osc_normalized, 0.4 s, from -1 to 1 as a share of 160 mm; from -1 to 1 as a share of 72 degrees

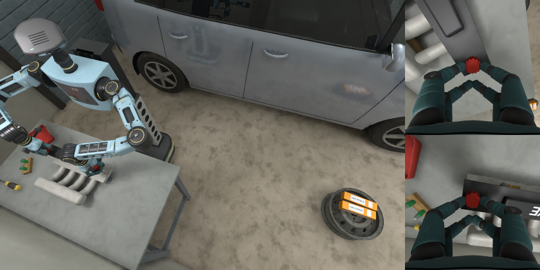R 411 -162 974, 1 0 -100, -17 99 0, 20, tips 18 -17 131, 19 19 131, -19 5 126, -19 -6 127. L 406 182 973, 0 0 -100, -89 46 0, 20, tips 19 19 131, 19 -18 131, -19 -5 126, -19 6 126. Base. Camera 511 877 1950, -42 -21 -88, -34 94 -6

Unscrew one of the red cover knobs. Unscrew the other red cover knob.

[-0.070, 0.069, 0.002, -0.005, -0.005, 0.690, 0.91, 0.000, 0.000, 0.000, 0.000, 0.000, 0.000, 0.000, 0.000, 0.000, 0.000, 0.000, 0.000, -0.097, -0.012, 0.000, -0.004, 0.001, 0.691, 0.90, 0.000, 0.000, 0.000, 0.000, 0.000, 0.000, 0.000, 0.000, 0.000, 0.000, 0.000, 0.000, 0.000, 0.000, 0.000]
